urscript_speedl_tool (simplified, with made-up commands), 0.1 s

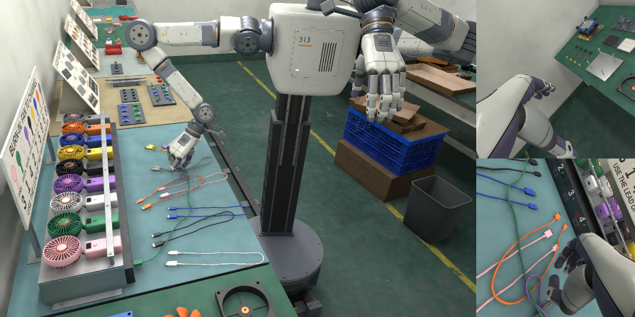R -172 740 1069, -16 98 12, -60 0 -80, 4, tips 17 33 106, 18 60 108, 6 44 74, -10 40 66, -21 39 60. L 276 293 690, 0 100 0, -4 0 100, 96, tips 15 12 123, 21 -106 124, 4 -106 125, -13 -107 122, -28 -104 102. Base. Camera 791, 3 54 84, 100 -5 0

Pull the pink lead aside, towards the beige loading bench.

right: speedl(in_tool([0.000, 0.000, 0.000, 0.00, 0.00, 0.00]), a=5)
right: rq_move(244)
right: set_thumb([0.000, 0.000, 0.000])
right: set_index([0.000, 0.000, 0.000])
right: set_middle([0.000, 0.000, 0.000])
right: set_ring([0.000, 0.000, 0.000])
right: set_little([0.000, 0.000, 0.000])
left: speedl(in_tool([0.000, 0.000, 0.000, 0.00, 0.00, 0.00]), a=5)
left: rq_move(0)
left: set_thumb([0.000, 0.000, 0.000])
left: set_index([0.000, 0.000, 0.000])
left: set_middle([0.000, 0.000, 0.000])
left: set_ring([0.000, 0.000, 0.000])
left: set_little([0.000, 0.000, 0.000])
set_base([0.000, 0.000, 0.00])
